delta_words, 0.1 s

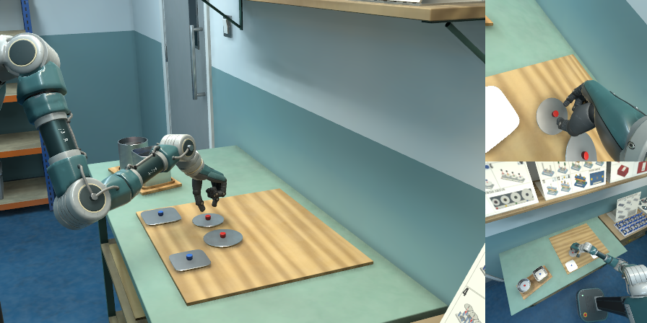R -108 626 1510, 1 100 0, 71 -1 70, 15, tips 15 25 124, 15 68 126, 6 43 74, -10 40 66, -22 39 60. Base. Camera 1510, -1 32 95, 100 2 0

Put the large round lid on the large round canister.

R left 1 down 7 tipleft 1 close 1t500501500i501500500m500500500r500500500l500500500 B500500500
